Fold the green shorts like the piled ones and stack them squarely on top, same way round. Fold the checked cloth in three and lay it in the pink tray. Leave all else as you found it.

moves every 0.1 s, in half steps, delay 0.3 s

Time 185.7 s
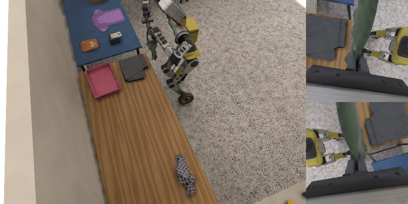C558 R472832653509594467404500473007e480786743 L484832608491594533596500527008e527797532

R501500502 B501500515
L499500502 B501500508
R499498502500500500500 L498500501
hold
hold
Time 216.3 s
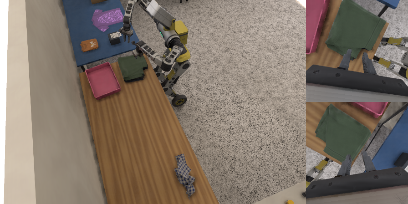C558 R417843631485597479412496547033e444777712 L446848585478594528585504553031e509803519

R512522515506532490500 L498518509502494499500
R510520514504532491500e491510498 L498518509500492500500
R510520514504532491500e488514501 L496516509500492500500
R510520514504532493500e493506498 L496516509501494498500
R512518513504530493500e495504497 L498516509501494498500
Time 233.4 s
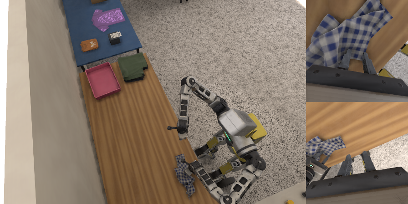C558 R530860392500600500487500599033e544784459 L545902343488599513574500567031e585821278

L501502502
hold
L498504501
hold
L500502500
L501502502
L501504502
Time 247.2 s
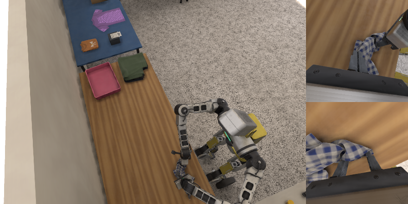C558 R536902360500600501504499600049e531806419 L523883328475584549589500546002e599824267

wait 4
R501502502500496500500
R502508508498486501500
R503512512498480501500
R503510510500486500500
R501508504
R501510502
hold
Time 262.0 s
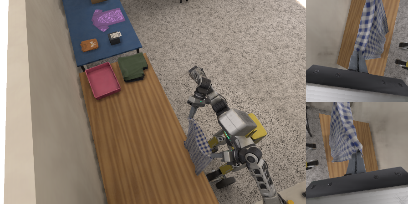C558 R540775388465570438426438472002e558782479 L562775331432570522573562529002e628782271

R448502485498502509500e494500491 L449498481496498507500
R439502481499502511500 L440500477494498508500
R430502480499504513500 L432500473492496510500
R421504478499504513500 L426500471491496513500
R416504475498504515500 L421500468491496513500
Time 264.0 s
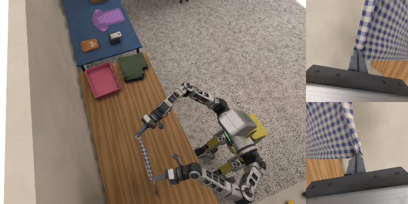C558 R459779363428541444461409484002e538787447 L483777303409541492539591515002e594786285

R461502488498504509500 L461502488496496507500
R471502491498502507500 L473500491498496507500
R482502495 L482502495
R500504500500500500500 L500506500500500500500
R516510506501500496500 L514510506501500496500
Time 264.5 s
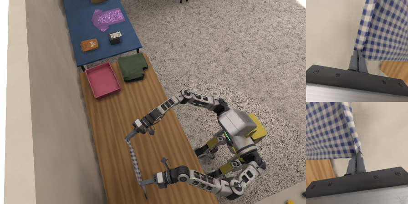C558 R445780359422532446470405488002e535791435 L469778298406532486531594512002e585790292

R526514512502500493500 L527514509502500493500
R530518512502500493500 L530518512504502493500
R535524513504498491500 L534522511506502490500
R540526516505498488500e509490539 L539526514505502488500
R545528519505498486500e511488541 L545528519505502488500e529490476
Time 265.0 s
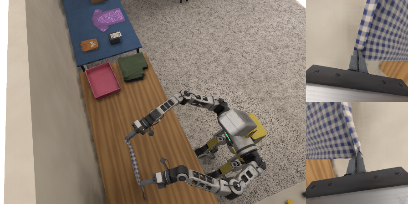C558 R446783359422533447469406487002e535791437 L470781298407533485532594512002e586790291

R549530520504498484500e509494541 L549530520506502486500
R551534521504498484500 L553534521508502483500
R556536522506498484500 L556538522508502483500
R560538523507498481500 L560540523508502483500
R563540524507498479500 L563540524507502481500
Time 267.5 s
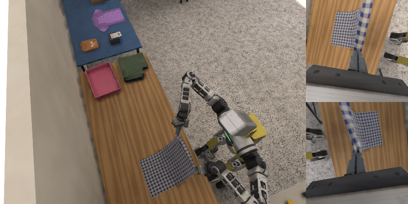C558 R525840391482588456412466466002e550803485 L550838330458589520587534535002e618800263

R533530514503500489500e509506510 L531532514506500490500
R528528511501500489500 L528528511506500492500
R523522508500500492500 L523522508504500493500
R519518507502498493500 L519518507504500493500
R510510506 L511510503
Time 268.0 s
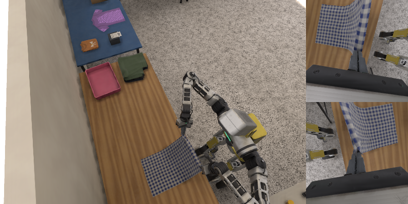C558 R535850395494591459409478464002e552807488 L561849334468591526591522536002e621804261

R504504501501500498500
R500500500
hold
hold
hold
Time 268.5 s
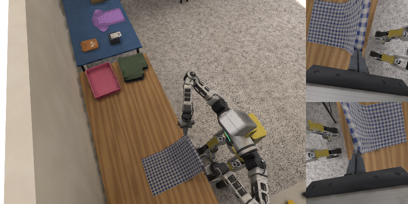C558 R539854396498591460408483464002e553808490 L565852335471591529592517536002e622806260

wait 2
R504492501499500496500 L503492503501502498500
R509484502500500494500 L508484506503502495500
R513476503502500491500 L510478506504500491500e501486502
R515474502505498488500 L514474505505500488500e503484503
R513476503505498488500 L513476503503500489500
R511484503504500493500 L511484503504500493500
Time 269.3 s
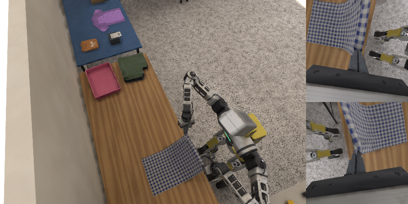C558 R540852397501591460408485464002e553808490 L566851336473592530592515536002e621806261

R509500502503500495500 L507500504503500495500
R507516502501500496500 L507516502501500496500
R507528502501500496500 L507528502500500494500
R507536504503500495500 L507534502500500494500
R507542502505500495500 L504540501500500494500
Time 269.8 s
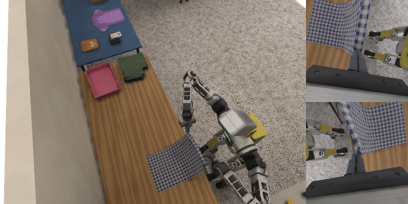C558 R543848397508593463407493463002e552806488 L568846337480592533593507536002e622803261

R504550501505500495500 L502548501502500491500
R502556501506500492500 L498554501502500491500
R498560501508500492500e484506486 L493556498499500490500
R491562498508500492500e480504481 L488558495499500488500
R487562497510500491500 L484560494498500486500
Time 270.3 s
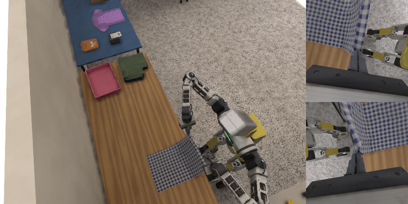C558 R545858398512593465407498463002e551809488 L570856337486593533593501536002e620807261

R478558494512500491500 L473560491498500486500
R468552488514500490500 L463556487498500484500e456512514
R460548484512500492500 L456552483498500484500
R456544485511498493500 L452548482497502488500
R458542484508498498500 L454546482496502493500
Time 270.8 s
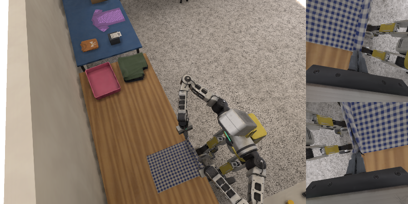C558 R542875397520594474408510463002e544811482 L566872336497595533593491536002e612813262

R463540485506500500500 L458544482495500495500
R465538487505500503500 L463542485493500498500
R468534488505500503500 L465538487
R472530489 L468532488496500499500
R476526490502500501500 L474528488
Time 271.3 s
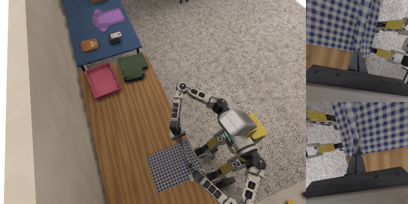C558 R531887393525595483408518464002e536814469 L554885332507595529592482536002e601817267

R479522493502498501500 L479522491
R484516494 L484518494498502501500
hold
R498502499 L498502499
L500500500
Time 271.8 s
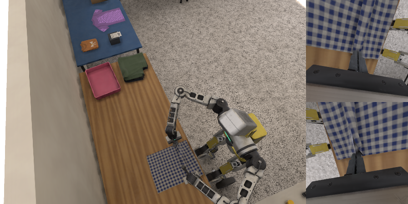C558 R524894390524596486408517464002e532817463 L546894329508596526592482536002e595821270

hold
hold
R500502500501500502500 L493502498
R496504499501500504500 L484504494
R494506500501500504500 L479506493498498501500
R494510500501500504500 L479508491
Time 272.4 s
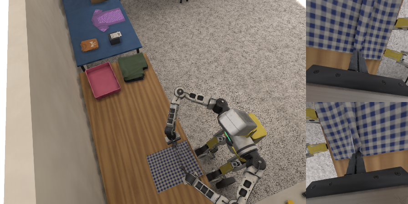C558 R523896390523596486408517463002e532818462 L545895328508596525592483535002e594822271

R494512500502502506500 L476510490496500501500
R491514498500502508500 L477512492
R491514498500500508500e499496496 L479516493497500503500
R493516498498498509500e499498496 L481518493495500505500
R493516498498500509500e499500498 L484516494495500505500
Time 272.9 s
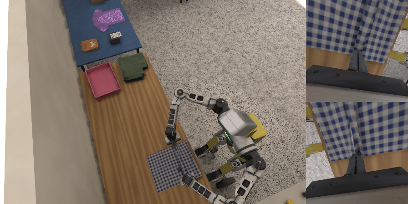C558 R521898389518597487407513464002e532818461 L539897326507597524592484536002e592823272

R496516499500500506500 L486514495495500505500e493498506
R498508501499500504500 Le497496503
L498502499
R500500500
hold
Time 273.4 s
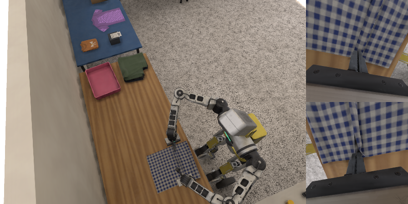C558 R520902389512598486407506464002e531818460 L535901325503598520592489537002e589824275

hold
R500500500500500500529 L500500500500500500529
R498502501
R494502500 L498500499
R491500496 L496500499
R490500494 L496498499
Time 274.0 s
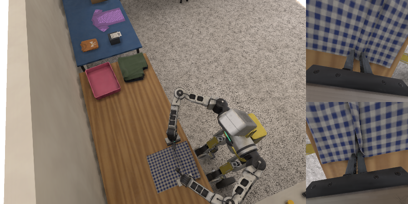C558 R520902389511598486407505464020e531818460 L534901325503598520592490537030e589824275

R488500495 L496498499
R489500497 L495498497
R489498497 L495496497
R486486495 L493486496
R486472495 L488476495499500502500
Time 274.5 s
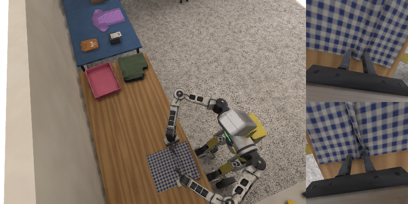C558 R517902388511598486407505464031e531819459 L533901324503598520592490537031e588824275

R486464495 L486470494497500505500
R484462496501500502500 L485468492497500505500
R484464496 L485468492499500504500
R486466495499500502500 L486472494499500504500
R491480496 L493482496
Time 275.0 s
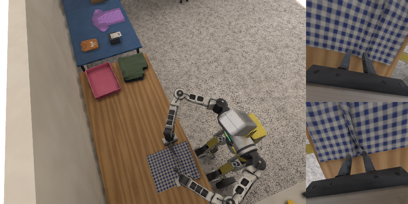C558 R514896387511598486407505464031e531817458 L531896323501598519593492537031e588822275

R498494499500500500500 L498494499
R500500500
hold
L501500502501500502540
R506502500498500501500 L496500509499502504540
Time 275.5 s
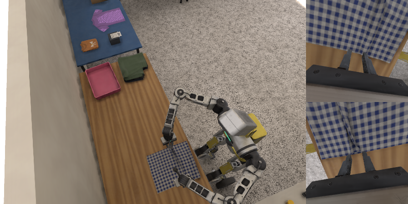C558 R511891386510598486407504464031e531815458 L528891322499598518593494537031e589819275

R515502500 L495500518498502509539
R519504501496500501500 L494500524499504511500
R519504501494500502500 L493500529499504513500
R521506501 L494500531500504515500
R520508499496500501500 L495500535498504517500e495490505
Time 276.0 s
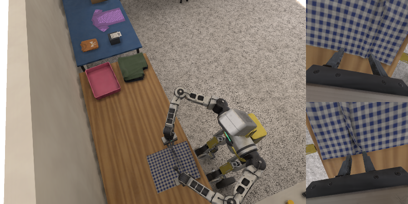C558 R513891386509598484407503464031e531815459 L528891324495598518593499536072e589819275

R518510497494500502500 L497500536498504517500e495488505
R516510498 L498500538497504519500
R516514498 L500504539495502518500
R516516498 L505508540495502518500
R514520498 L507510542495500518500
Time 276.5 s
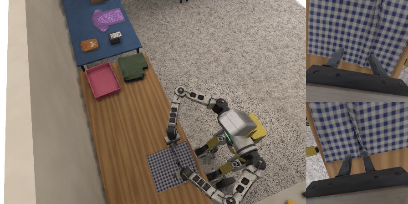C558 R518893386508598480407500464031e532815462 L526891333481597517594513532072e588817276

R510520497 L509512539495500518500
R500522494 L506516536494500516500
R491522490e494504485 L505520532496500516500
R480518489 L502522522497500511500
R472512487498500501500 L500520515498500507500
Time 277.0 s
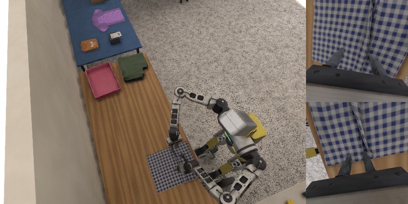C558 R521898385508598480407500463031e532817462 L528893344465593512590530530072e584817280

R472510487 L496512507
R475508490 L496508501
R486504494
R495500497
hold
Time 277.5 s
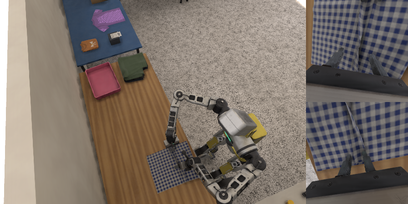C558 R516902382508597479407500463031e530820458 L528898348458590510588538529072e581820283

hold
R500502500
R500504500
R500506500
R500506500
R502504499
R502504499
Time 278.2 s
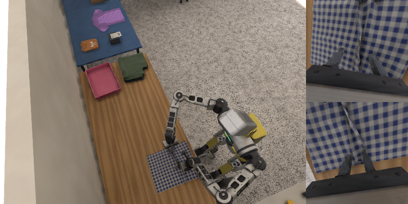C558 R514903382508597479407500463031e530820456 L528898348458590510588537529072e581820283

R501506498
hold
R500506500
hold
hold
hold
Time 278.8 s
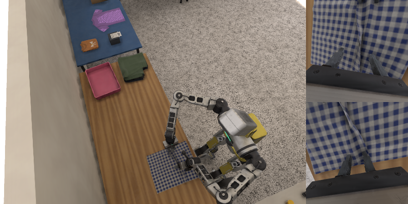C558 R514903381508597479407500463031e530821456 L528898348458590510588538529072e581820283

L484500494
L470502488
R500504500 L466502482e500494500
L468500480
L471498477
L476498471
L487500466
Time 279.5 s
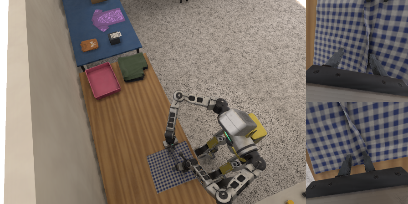C558 R514903381508597479407500463031e530821456 L522898345458590510588537529072e580820284

L497500466
L505500464
L506500463
L508500462
L508502462
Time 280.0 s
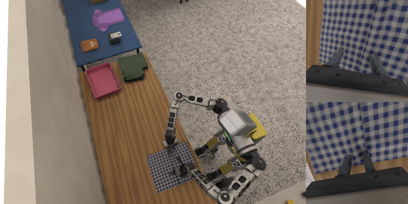C558 R514903381508597479407500463031e530821456 L518898337458590510588538529072e583820281

L508502462
L508500462e522494482
L503500464e522492482
L496500464e517494487
R500506500 L487504466
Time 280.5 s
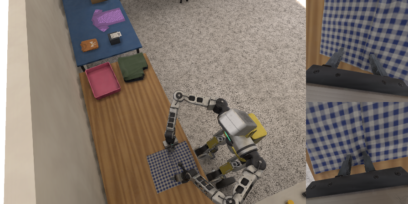C558 R514903381508597479407500463031e530821456 L520898327458590510588537529072e589820275

L478500471
L471494479501500498500
R500504500 L471490485502500493500
L472486489504500491500
L476480490503500489500
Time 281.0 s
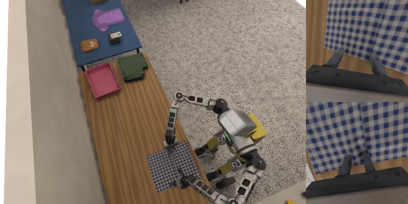C558 R514903381508597479407500463031e530821456 L517898318458590510588537529072e592819272

L479474491503500489500
L482472495503500489500
L489482497
L496494499501500498500
hold
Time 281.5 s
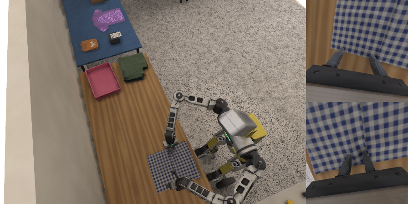C558 R514903381508597479407500463031e530821456 L511893315467593513591528530072e589819275

hold
R500488500502500499515 L493500498501496498474
R494472500 L484502496502494493500
R475458492502502501500 L478502496503494489500
R456458489 L478502494503494489500
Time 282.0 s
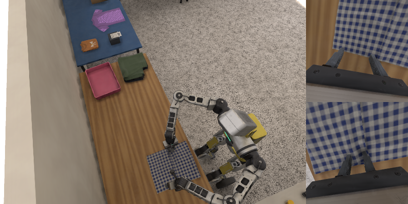C558 R514903381508597479407500463031e530821456 L510891315469594514592526531072e588818276

R446472486502502499500 L477502492504494491500
R444490484502504499500 L477504492504494493500
R439500481502504501500 L477508492504494493500
R432502479502504501500 L477508492504494493500
R425504477502504501500 L478510494504494491500
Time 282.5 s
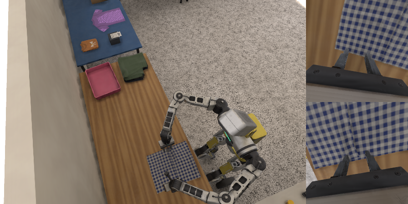C558 R505894379508598481406501465046e529818453 L504891314477596515592516537046e583821281

R425504477 L478510494504494493500
R430504478501504502500 L477512492506494492500
R436506480503504503500 L477514492506494492500
R445512482 L477520492502496493500
R454520484 L477524492501496496500
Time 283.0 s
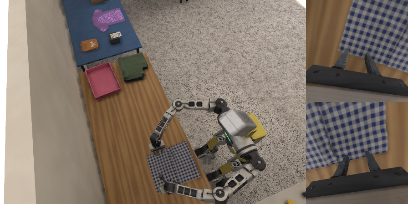C558 R486895373507598483405501468046e527823439 L498894312483597518590507542046e577825288

R463530487 L478528494503496495500
R472534489 L482528495
R484524494 L491518496
hold
hold
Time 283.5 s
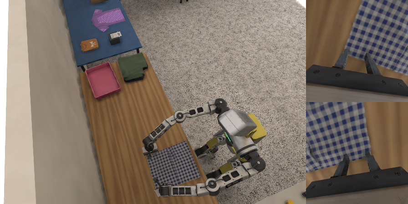C558 R474900369506598484405501469046e529831420 L492900310489597521589500546046e570833301

L498500501
hold
hold
hold
R500504500 L500504500
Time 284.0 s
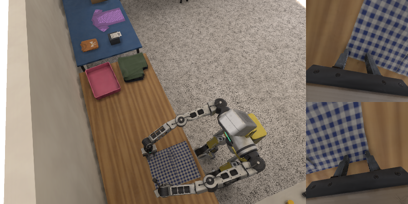C558 R473902368505599484405500469046e531835413 L491901309488597521589501546046e568835307

R500506500 L500506500
R499508498 L499508502
R499508498 L499508502
R501510498 L501506502
R502508499 L498506501
L498506501
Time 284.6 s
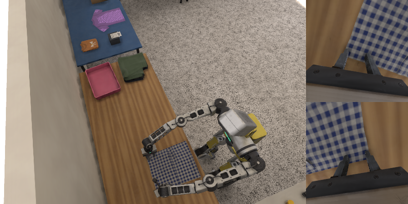C558 R473903368505599484405500470046e532836412 L491902309488597521589501546046e568836308

L499506504
L500508500
hold
hold
hold
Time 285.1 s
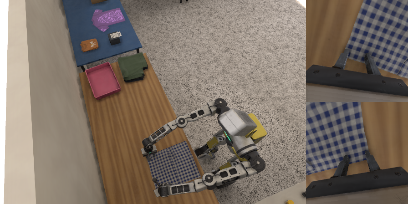C558 R473904368505599484405500470046e532836411 L491903310488597521589501546046e567837310

hold
R502508499499500498494 L502508501499500498494
hold
R504508501500500500494 L502510501500500500494
R507508502500500500494 L505510503
R507510502500500500494 L507510502500500500494
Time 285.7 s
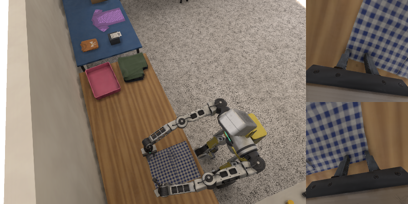C558 R473904368505598483405500470040e532836411 L491904310489597521589500546040e567837311

R507510502499500498494 L507510502
R507510502501500498494 L507508502500500500494
R507510504502500499494 L507510502
R507510504500500500494 L507510502499500498494
R507510504499500498494 L509510502
